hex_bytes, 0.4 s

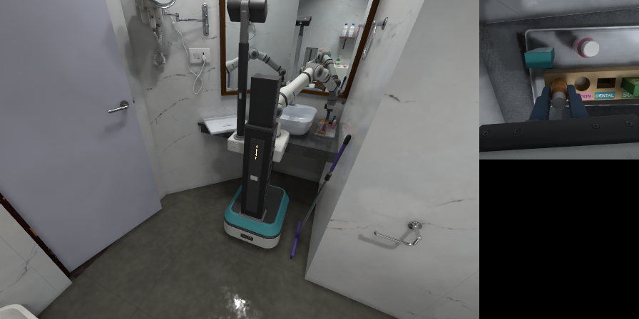R 767 634 1610, 2 100 -1, -40 0 -92, 25. Base. Camera 1434, 2 56 83, 100 -3 0

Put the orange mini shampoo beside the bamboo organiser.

7E07FD8757F287C7FDD3E800800800
